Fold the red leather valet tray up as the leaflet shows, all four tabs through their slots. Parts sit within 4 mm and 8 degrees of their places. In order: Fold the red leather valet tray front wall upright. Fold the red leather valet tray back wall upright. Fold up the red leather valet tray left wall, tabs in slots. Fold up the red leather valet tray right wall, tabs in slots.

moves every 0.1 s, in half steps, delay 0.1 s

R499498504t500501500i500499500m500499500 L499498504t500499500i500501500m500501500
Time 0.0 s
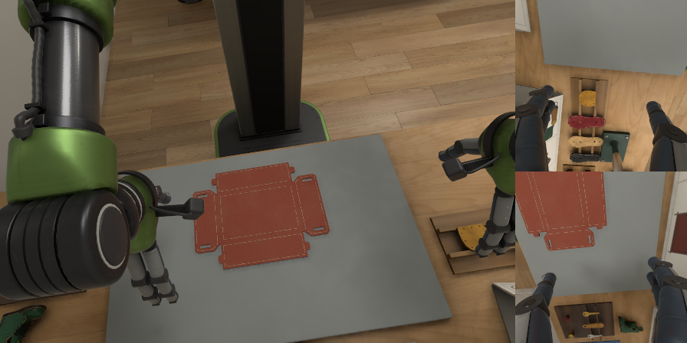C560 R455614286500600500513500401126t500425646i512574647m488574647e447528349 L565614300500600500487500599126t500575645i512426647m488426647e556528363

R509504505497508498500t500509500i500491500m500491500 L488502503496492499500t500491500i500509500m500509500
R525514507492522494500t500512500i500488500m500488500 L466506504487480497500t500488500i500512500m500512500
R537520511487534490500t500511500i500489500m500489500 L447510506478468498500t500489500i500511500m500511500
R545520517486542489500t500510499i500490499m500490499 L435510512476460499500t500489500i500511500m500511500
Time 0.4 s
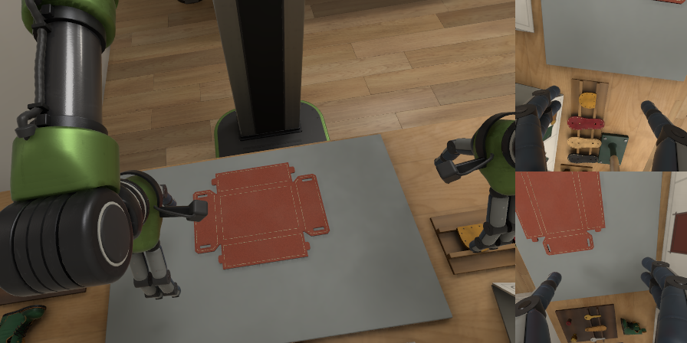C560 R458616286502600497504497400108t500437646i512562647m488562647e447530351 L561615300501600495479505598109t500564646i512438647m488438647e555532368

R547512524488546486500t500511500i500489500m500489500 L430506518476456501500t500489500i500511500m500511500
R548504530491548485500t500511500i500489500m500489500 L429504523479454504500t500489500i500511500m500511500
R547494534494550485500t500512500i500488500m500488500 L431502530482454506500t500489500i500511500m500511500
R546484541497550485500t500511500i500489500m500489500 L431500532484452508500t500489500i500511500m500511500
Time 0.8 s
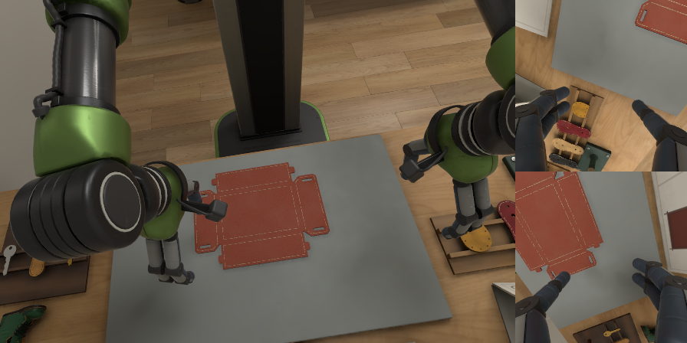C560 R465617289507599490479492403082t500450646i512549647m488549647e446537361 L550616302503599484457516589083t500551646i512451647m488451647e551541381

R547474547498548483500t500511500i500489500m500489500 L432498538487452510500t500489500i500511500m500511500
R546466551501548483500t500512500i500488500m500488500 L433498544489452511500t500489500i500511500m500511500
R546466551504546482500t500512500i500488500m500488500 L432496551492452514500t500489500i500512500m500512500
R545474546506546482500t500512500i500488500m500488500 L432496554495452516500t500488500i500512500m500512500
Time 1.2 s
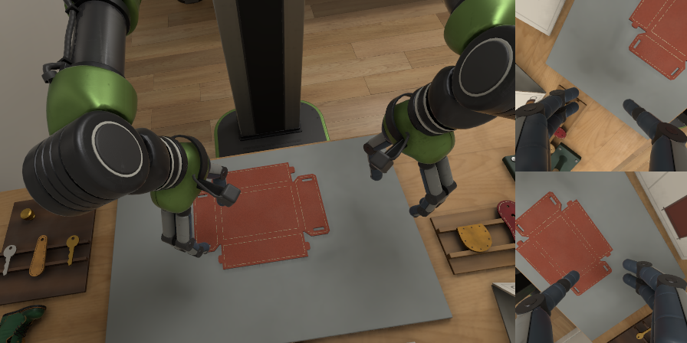C560 R473613296512598487454494412054t500464646i512535647m488535647e445545373 L540616308504598479435518573056t500537646i512464647m488464647e548548393

R545484540509546479500t500512500i500488500m500488500 L433496556498452519500t500488500i500512500m500512500
R545490533512546479500t500513500i500487500m500487500 L435498560500454520500t500487500i500513500m500513500
R545494530515546478500t500513500i500487500m500487500 L435498563501454521500t500487500i500513500m500513500
R545494530516544480500t500512500i500487500m500487500 L434498568503454522500t500487500i500513500m500513500
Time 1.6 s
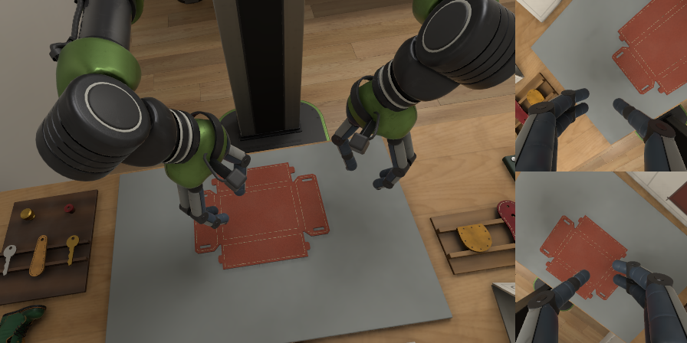C560 R480611302519597489433505426024t500479646i512520647m488520647e444548380 L529616317500598478417512554026t500522646i512479647m488479647e547552406

R544494532517542478500t500506498i500495498m500495498 L436496572506456525500t500494498i500504499m500504499
R542494531517542478500t500515493i500488495m500488495 L436496575509456525500t500485494i500512496m500512496
R541494529520540478500t500505498i500496499m500496499 L438494576512458527500t500495498i500504498m500504498
R542494528523538477500t500510497i500491498m500491498 L439494577513460528500t500489496i500510497m500510497
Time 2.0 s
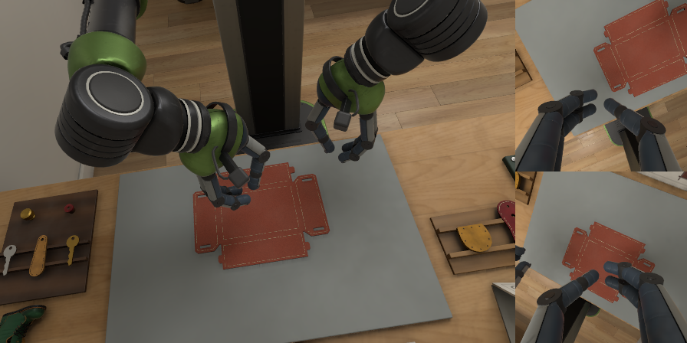C560 R487610306528596493420519444000t500493642i512509644m488509644e443550385 L519615328492598481405499533001t500508642i512490645m488490645e547554419

R540496527524536476500t500513494i500488496m500488496 L441490578515462530500t500504503i500499502m500499502
R540496527525536474500t500497502i500501501m500501501 L441488578516462531500t500499500i500502500m500502500
R539496528527534475500t500491505i500506503m500506503 L443486579519464530500t500505503i500496502m500496502
R539496528527534475500 L443482582521464532500t500504502
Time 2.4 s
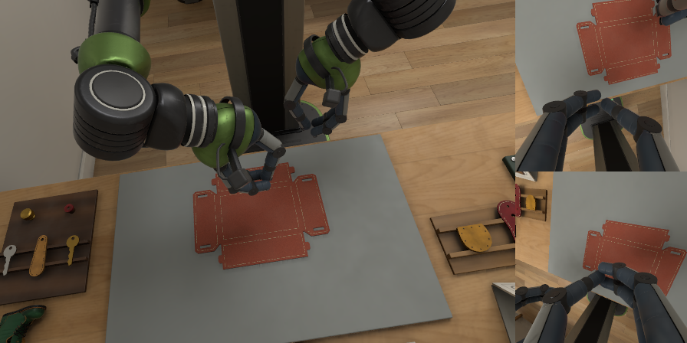C560 R493610310539592499414536464000t500493643i512507645m488507645e443551389 L510614340480597487402482512000t500508644i512491645m488491645e548555431

R537494527530532475500t500495502 L444478584522466533500
R537494527530530475500 L447476583524468531500
R530496521525522479500 L457478568520476526500
R519498515517514485500 L474486543514484518500
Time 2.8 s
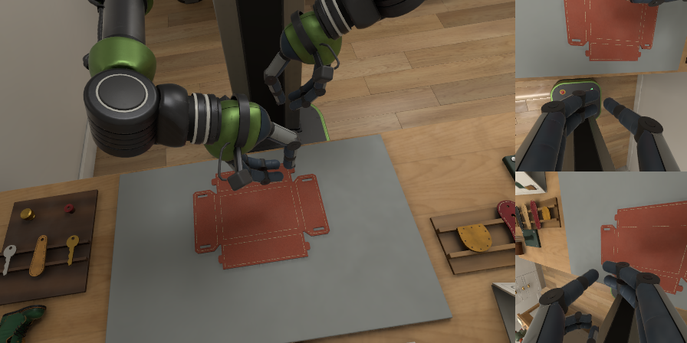C560 R499609314551586506415551485006t500488645i512511647m488511647e442552392 L501611352467594494406466492006t500512645i512489646m488489646e550554442

L488492521
hold
hold
L499498502
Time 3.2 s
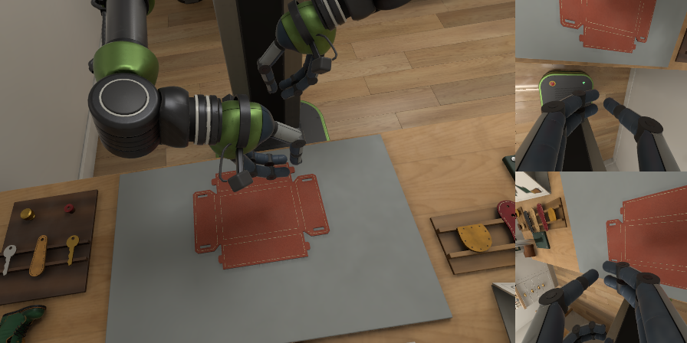C560 R501609315554584508417555489006t500488645i512511647m488511647e442552392 L499610355463593495408462487006t500512645i512489646m488489646e550554444

hold
hold
R500498503
R502498504 L499498504
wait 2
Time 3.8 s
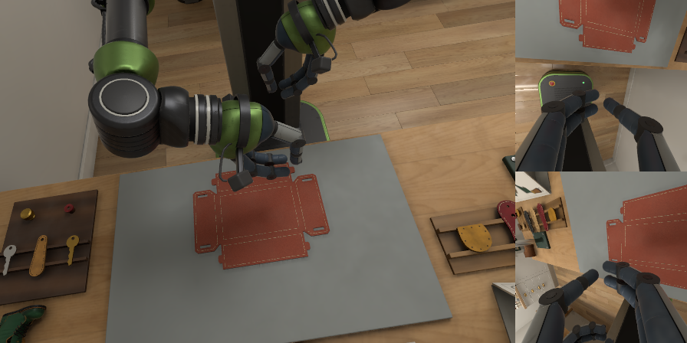C560 R501609315554584508417555489006t500488645i512511647m488511647e442552392 L499610355463593495408462487006t500512645i512489646m488489646e550554444

hold
hold
B503495500
R499498502 B509484500
B517471500
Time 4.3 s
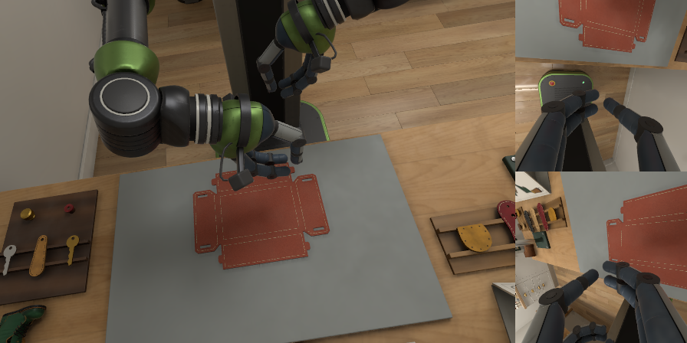C560 R500609315554584507417554489006t500488645i512511647m488511647e440552390 L498609354462593495408462488006t500512645i512489646m488489646e548554442

B522461500
B524459500
B520466500
B513479500
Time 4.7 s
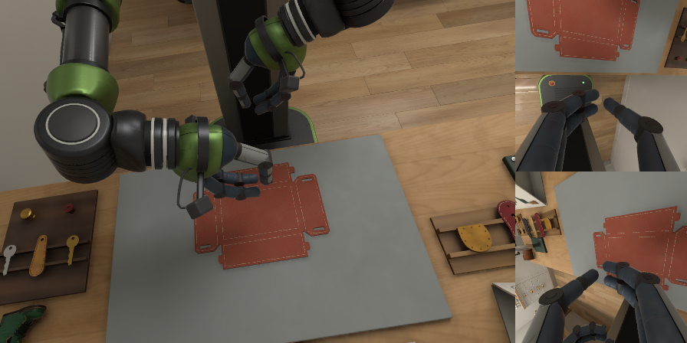C560 R484609303554584508417555489006t500488645i512511647m488511647e425552379 L483610342463593495408463487006t500512645i512489646m488489646e534554431

hold
hold
hold
hold
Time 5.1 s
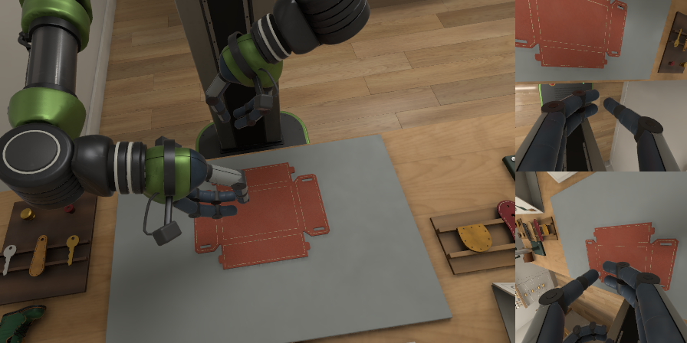C560 R483609301554584507417554489006t500488645i512511647m488511647e424552379 L481609341462593495408462488006t500512645i512489646m488489646e532553431

hold
hold
hold
hold
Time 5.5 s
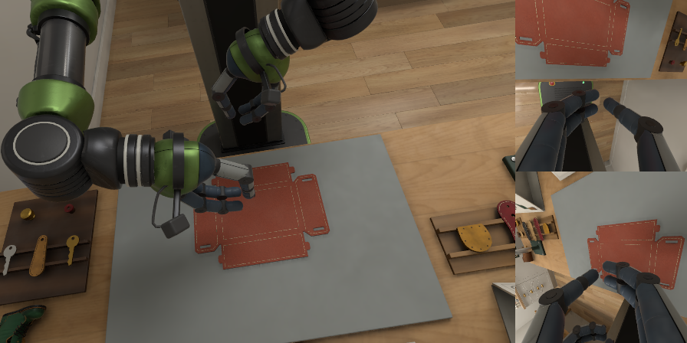C560 R482609301554584508417555489006t500488645i512511647m488511647e423552378 L480610340463593495408462487006t500512645i512489646m488489646e532554430

hold
hold
hold
hold
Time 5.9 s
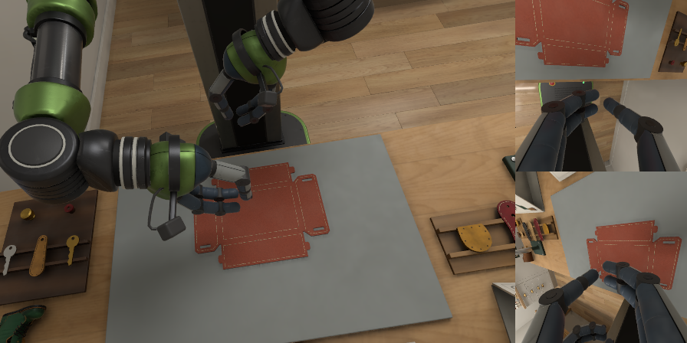C560 R482609301554584507417554489006t500488645i512511647m488511647e423552378 L481609341463593495408462487006t500512645i512489646m488489646e532554430

hold
hold
R499502502 L499502502
R500512503e500514500 L500512503e500514500
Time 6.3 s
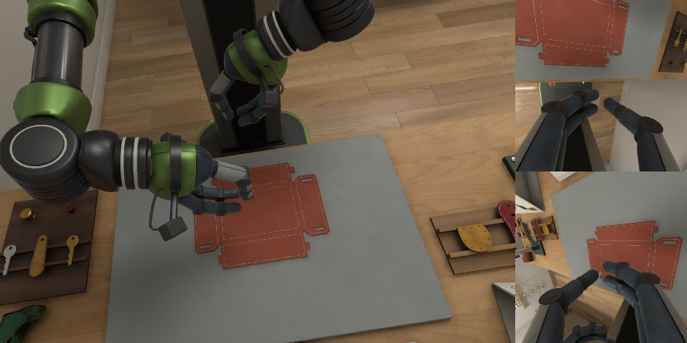C560 R482609301554584508417555489006t500488645i512511647m488511647e423552378 L480610340463593495408462487006t500512645i512489646m488489646e532554430

R502530504e500532500 L502530504e500532500
R500548503e501548498 L500550503e500548500
R500564503e501554496 L500566503e500556497
R499566502e501556496 L499568502e500558497
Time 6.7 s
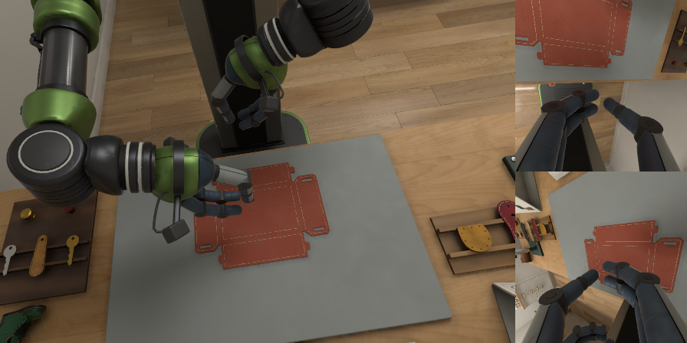C560 R482614301554584507417555489006t500488645i512511647m488511647e424558378 L481615341463593495408462487006t500512645i512489646m488489646e532559430

R499564502e500556497 L499564502e500558497
R499558502e501558498 L499558502e498558499
R500556503e501558498 L500556503e500558500
R500554503e500558500 L500552503e500558500
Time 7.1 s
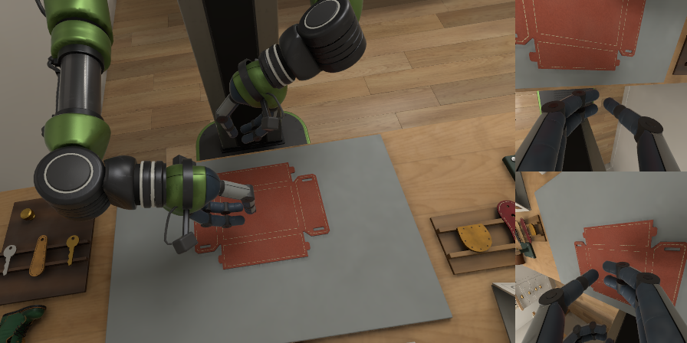C560 R482624301554584508417555489006t500488645i512511647m488511647e424567378 L480625341463593495408462487006t500512645i512489646m488489646e532568430

R500544503e499558502 L500542503e500558500
Re499542502 L500526500e500542500
hold
hold
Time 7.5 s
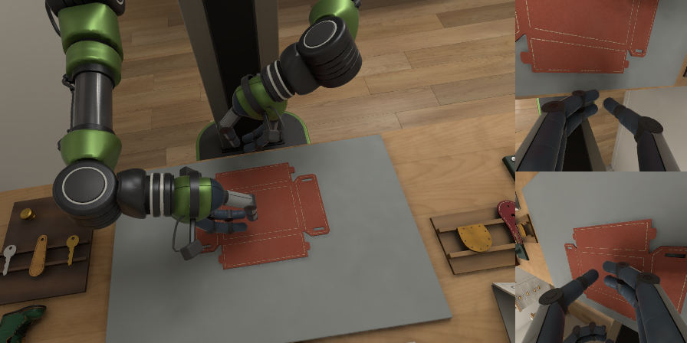C560 R482631301554584508417555489006t500488645i512511647m488511647e423574378 L481631341463593495408462487006t500512645i512489646m488489646e532575430

hold
hold
R501512496 L500514497
R500524490 L500526490
R500534490 L501536486
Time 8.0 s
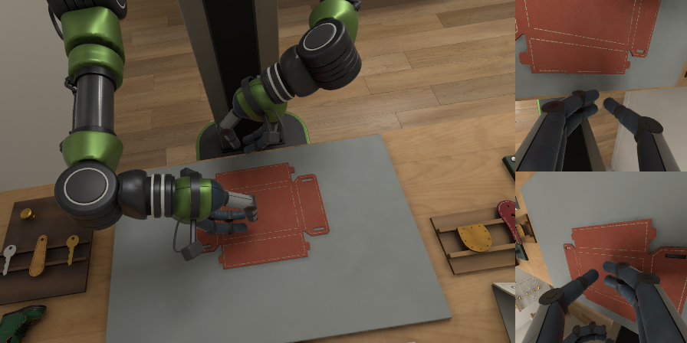C560 R482632301554584507417555489006t500488645i512511647m488511647e424574377 L481632340463593495408462488006t500512645i512489646m488489646e532576429

R499538492 L501538483
R500542497 L501532486
R498542499 L503522487
R499534502 L503510487
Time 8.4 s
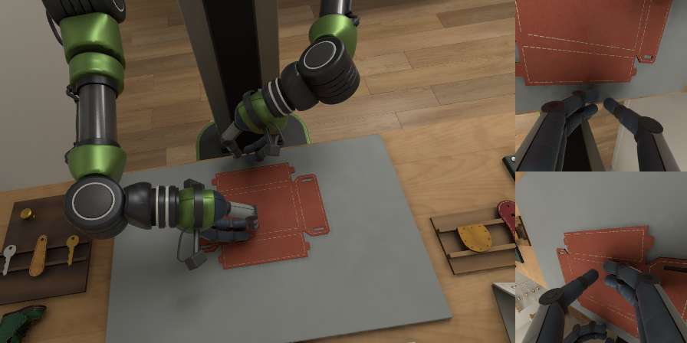C560 R482638299554584508417555489005t500488645i512510646m488510646e424573374 L481638337463593495408462487006t500512645i512489646m488489646e531576426

R500528503i500503501m500503501 L502504484
Ri500507503m500507503 L502502484
Ri500509504m500509504 L501502486500500497500
Ri500511505m500511505 L500494484501500483500
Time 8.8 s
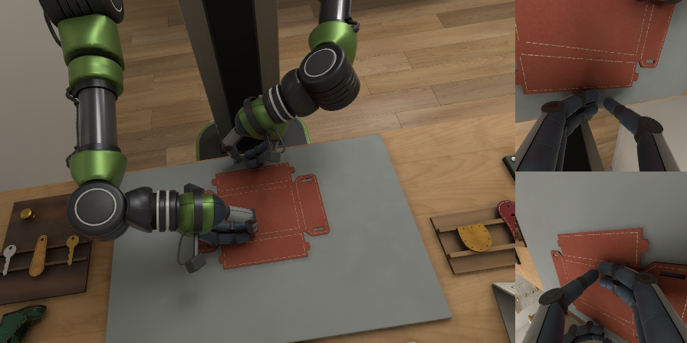C560 R481639299554584507417554489000t500488645i512504643m488504643e424573373 L481638336463593495408462487005t500512645i512490646m488489646e531576424

Ri500513505m500513505 L497488485504500470500i500499501
Ri500515505m500515505 L494478482505500458500i500498502m500499501
Ri500516506m500516506 L494472482504500452500
Ri500518506m500518506 L495468478503500454500
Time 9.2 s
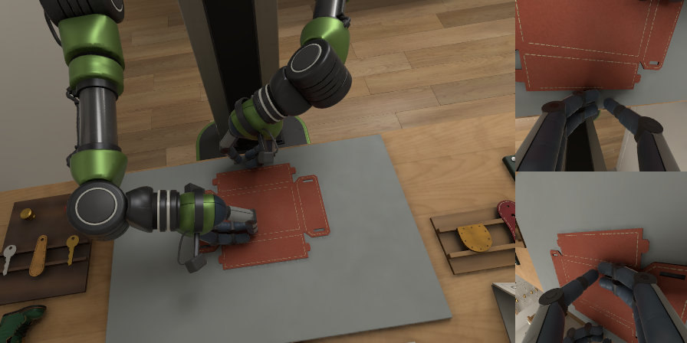C560 R482639299554584506417554489000t500488645i512504644m488504644e424573373 L481637336477597499404477487007t500512645i512488647m488488647e531577421

Ri500519507m500519507 L495466473501500457500
Ri500520507m500521507 L499468466501500470500i500501499
Ri500521507m500522507 L502468458498500483500
Ri500522507m500523507 L507472449497500500500
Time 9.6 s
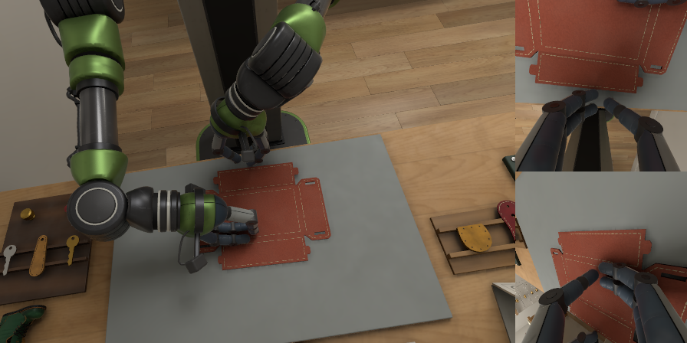C560 R482639298554584506417554489001t500488645i512506644m488505644e424573372 L481633334498600501401498486007t500512645i512488647m488488647e529577415

Ri500523507m500524507 L507480442494500513500
Ri500523507m500524507 L510492439495500526500
Ri500524507m500525507 L513506439493502535500
Ri500524507m500526507 L514522440495502542500
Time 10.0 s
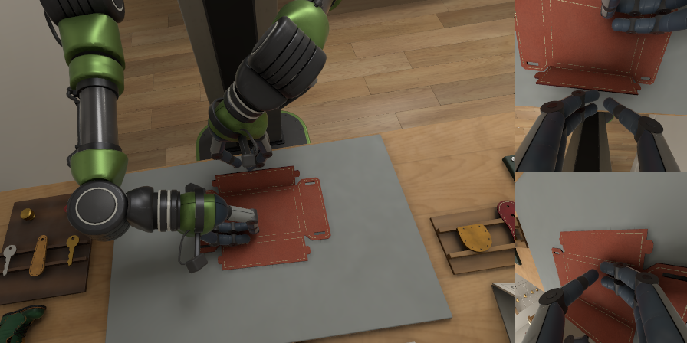C560 R482638298554584506417555488002t500488645i512507645m488507645e424573372 L482628326491600499401491486006t500512645i512490645m488488647e528577411

Ri500525507m500527507 L513532444494502543500
Ri500526507m500528507 L513534454493500541500
Ri500527507m500529507 L512542466494498533500
Ri500528507m500530507 L509540476495498522500
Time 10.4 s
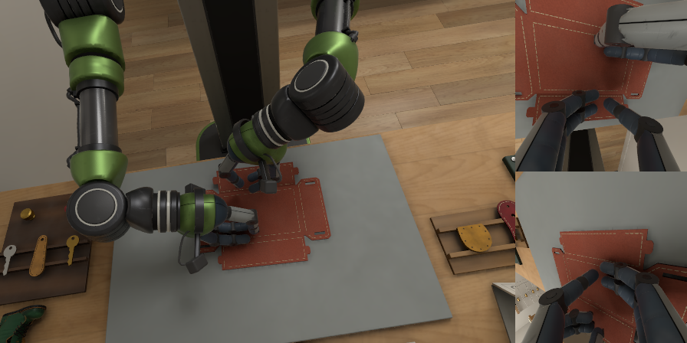C560 R482638298555584507417555489002t500488645i512507645m488507645e424573373 L483633318470595496406469488006t500512645i512489647m488488647e528577406

R499526507i500529507m500531507 L504532485
Ri500530508m500531507 L501520493499500504500
Rm500532507 L500510497
Ri500531508m500533507
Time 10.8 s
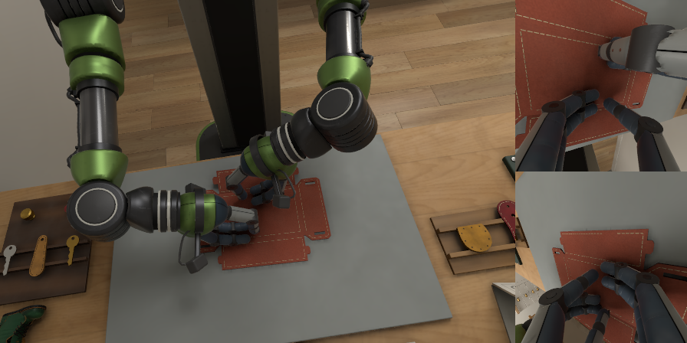C560 R482638298555584507417555489003t500488645i512508645m488508645e424573373 L484638316463593495408462488006t500512645i512489647m488489647e528576405

Ri500531507
Ri500532507m500534506 Lm500499500
Rm500534506
Ri500533507m500535506
Rm500535506 Lm500498501
Ri500533507m500536506 Li500498501
Ri500534507m500536506 L498500499
Rm500536506 L499480502
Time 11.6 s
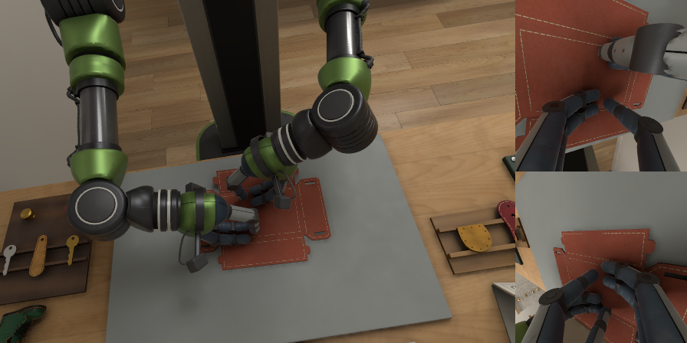C560 R483638299555583506417555489004t500488645i512509646m488509646e424573373 L484638316463593495408462488005t500512645i512489646m488489646e528576405

R498526509i500534506m500537506 L500456503m500498501
R501508508i500535506 L513434503m500499500
R501488511 L530426498i500501500m500500499
R489482527m500536505 L564440477m500501500
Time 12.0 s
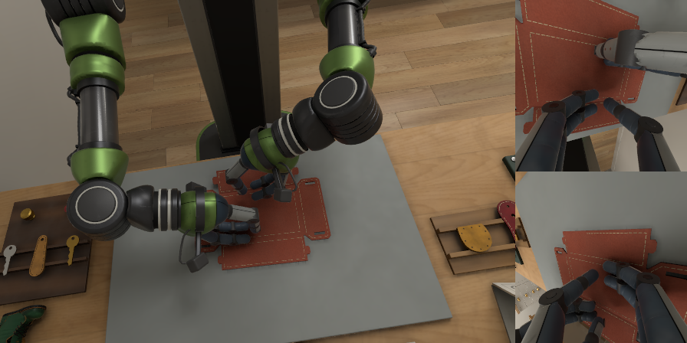C560 R483637299555584507417555489011t500488645i512515648m488515648e424573374 L486630316463593495408463488007t500512645i512488647m488488647e529577407

R473482547 L590464451
R469494572i500521502m500523502 L586490417
R476506585i500513501m500515501 L561508387
R492522575i500506500m500507500 L523520368
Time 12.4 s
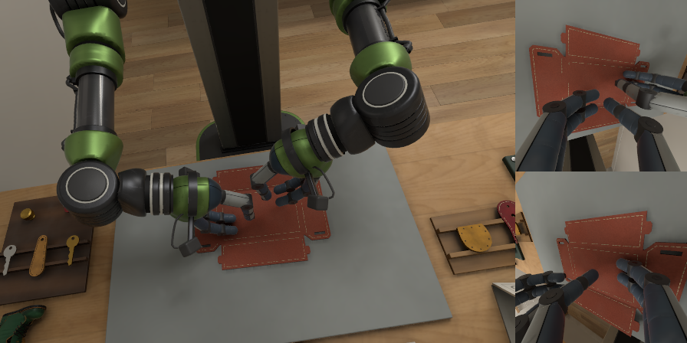C560 R480633306554584506417554489027t500488645i512532652m488532651e422575383 L498626305462593495408462488006t500512645i512489647m488489647e530575397

R502536555i500500499m500501500 L492530361
R507548533i500497500m500498500 L464538365
R507554523i500496500m500497501 L448542378
R506548518i500497501m500498502 L454532413
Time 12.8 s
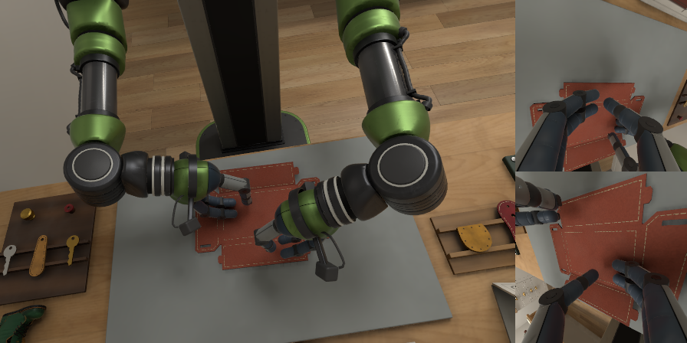C560 R479636311554584506417554488013t500488645i512518648m488518648e422576388 L494632284463593496408462488006t500512645i512489647m488489647e530567373

R508540516i500501502m500502503
R509534515i500504503
Rm500510504
hold
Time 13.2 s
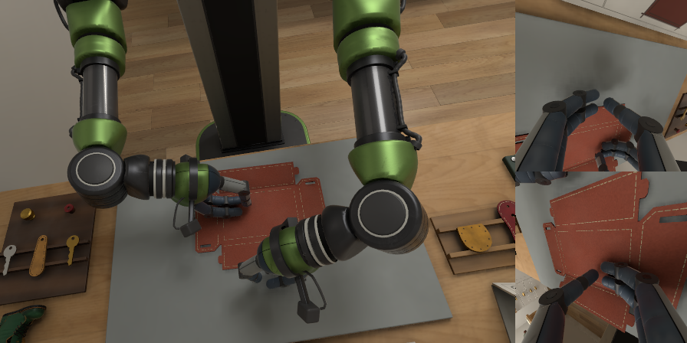C560 R479638311554584506417554489002t500488645i512507645m488507645e422576388 L491634278463593495408463488006t500512645i512489647m488489647e529563365

Ri500512505m500515505
R509518512i500514505m500516506 L500496500
R509496512i500516505m500517506 L500474500
R508474506i500517506m500519507 L500450500
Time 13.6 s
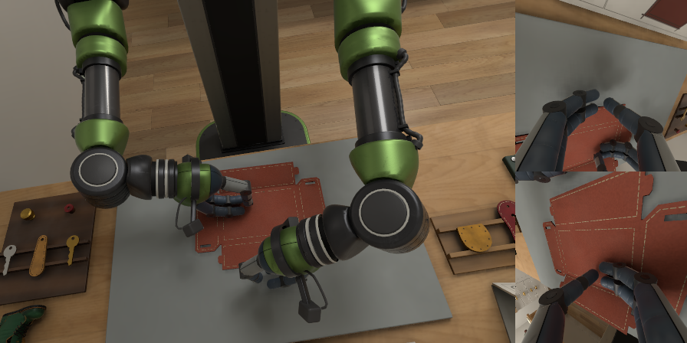C560 R480638312554584507417554489002t500488645i512507645m488507645e422576388 L491633278463593495408463488006t500512645i512489647m488489647e529563366

R511470483500502500500i500517505m500518506 L502440501
R512476456500504500500m500515504 L502442504
R514488430500506500500i500507501 L506460512
R515498420500506500500i500494498m500503500 L510476523
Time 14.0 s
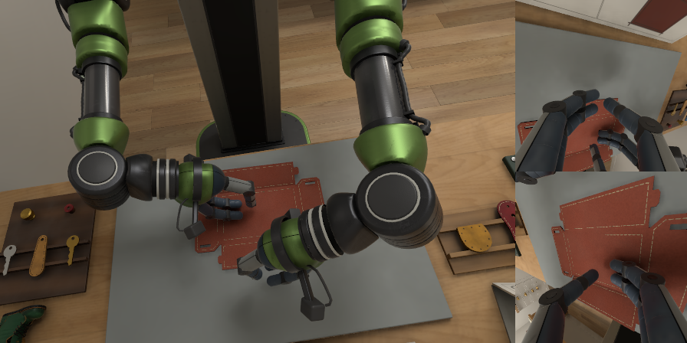C560 R482635307554584506417554490018t500488645i512523650m488523651e423576384 L491625278463593495408463488006t500512645i512489647m488489647e529565369

R513502439500506500500i500490497m500498499 L519490540
R507502465i500490497m500496498 L528494558
Rm500493498 L535496578500502500500
Ri500497499m500492497 L539496592
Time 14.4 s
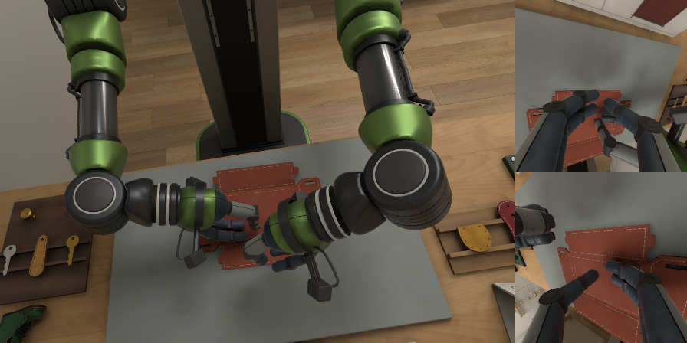C560 R483635299554584505416554492011t500488645i512513647m488519649e424574377 L495624285463593495408463488006t500512645i512489647m488489647e530569377

Rm500492498 L539498602
L537498605500502500500
L526500602
L517500598502504501500
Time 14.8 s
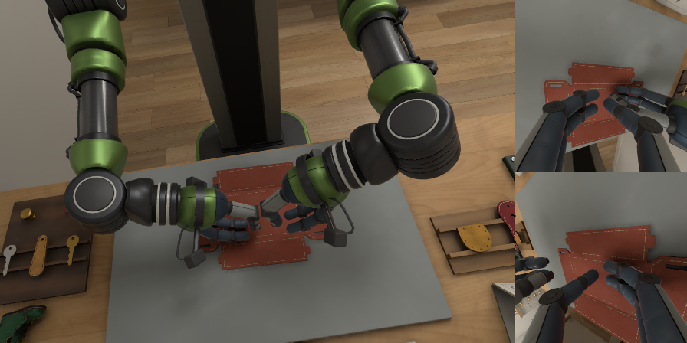C560 R483635299554584505416554492007t500488645i512512647m488512647e424574377 L501623301463593495408463489006t500512645i512489647m488489647e531574392

L501500595
L485500593
L469500595
L453500595500502500500
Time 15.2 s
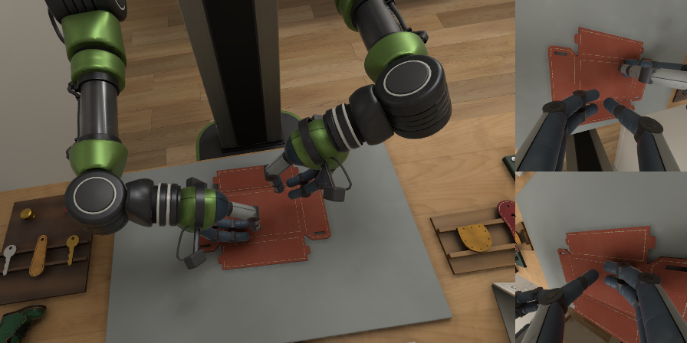C560 R483635299554584505416554492007t500488645i512512647m488512647e424574377 L500623315463593496408462490006t500512645i512489647m488489647e530577406

L442500597
L436502595500502500500
L436502587
L439502577500502500500
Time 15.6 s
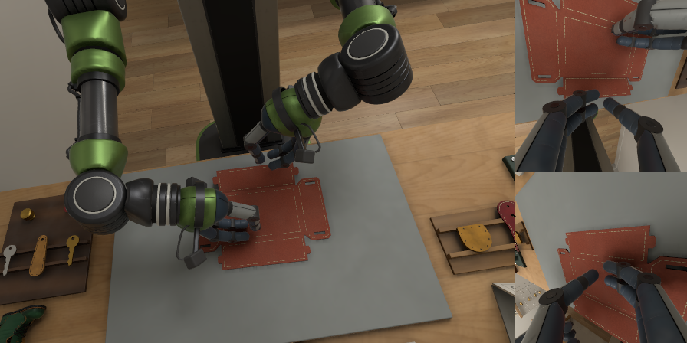C560 R483635299554584505416554492007t500488645i512512647m488512647e424574377 L490624330463593496408463490006t500512645i512489647m488489647e529577420

L450502560
L463504544
L476514527
L488528516
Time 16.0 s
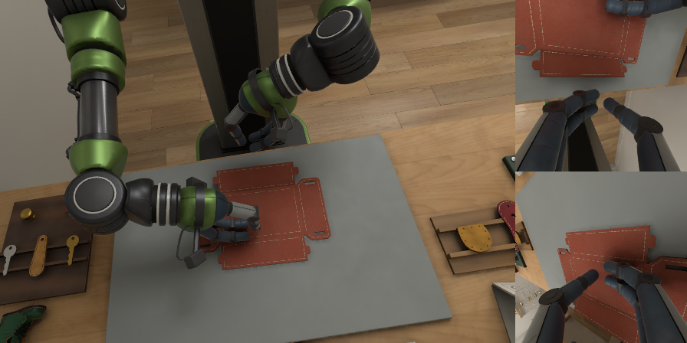C560 R483635299554584505416554492007t500488645i512512647m488512647e424574376 L484624338463593496407463491006t500512645i512489647m488489647e531576427

L495546506
L499556504
L500546503
hold
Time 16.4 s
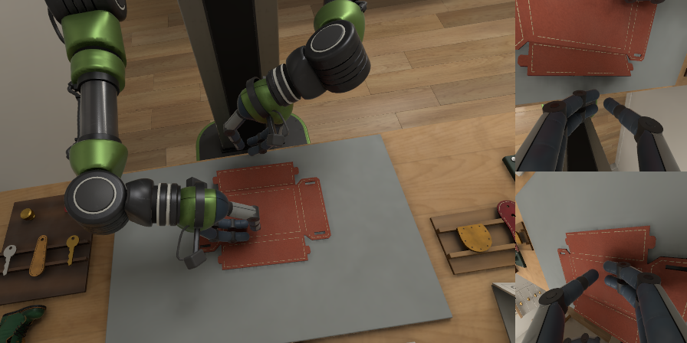C560 R483635299554584505416554492007t500488645i512512647m488512647e424574376 L483632338463593496408463491006t500512645i512489647m488489647e531576427

hold
hold
hold
hold
R499508502 L498502496500502500500
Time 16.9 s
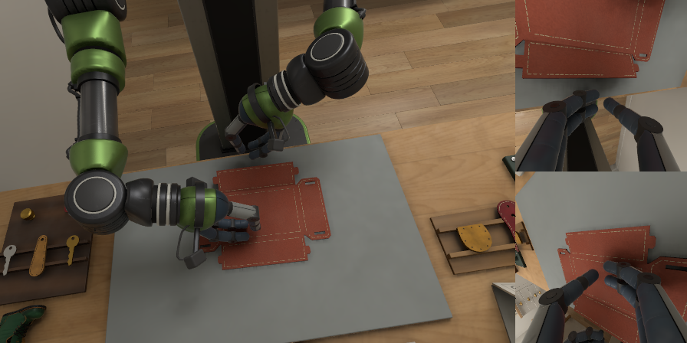C560 R483635299554584505416554492007t500488645i512512647m488512647e424574376 L483633338463593496408463491006t500512645i512489647m488489647e531576427

R497516500 L499506489
R497528500 L499510482
R497536500 L502514478
R499532502 L502516478
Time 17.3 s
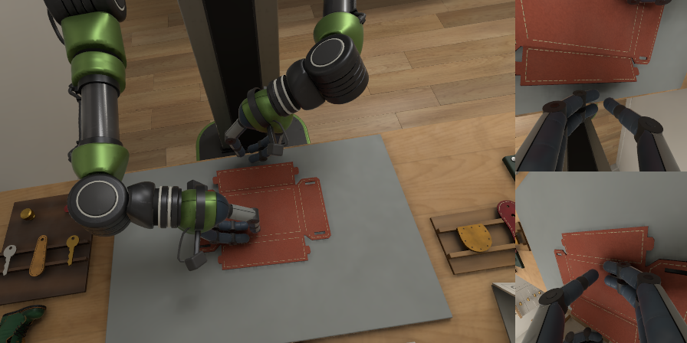C560 R482638299554584505416554492004t500488645i512509645m488508645e424573375 L483634336463593497408463492006t500512645i512489647m488489647e530576424

R500528503 L502514478
R503524502i500507503m500507503 L502508481
R505522504i500510504m500510504 L502500484
Ri500512505m500512505 L502492484i500499500
